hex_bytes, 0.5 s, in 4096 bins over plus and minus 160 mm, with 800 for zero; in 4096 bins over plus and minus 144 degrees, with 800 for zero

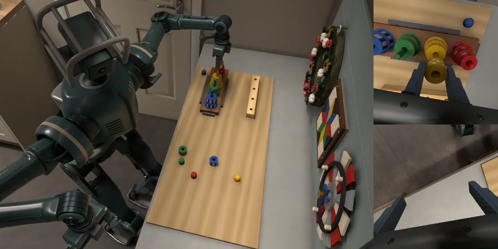R -257 881 300, 0 100 0, 47 0 88, 110. L 157 954 1148, 0 100 0, 31 -1 95, 34. Base. Camera 1121, 0 78 63, 100 0 0

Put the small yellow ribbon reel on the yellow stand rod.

80080080080080080000081880283E802807800FFF800800800
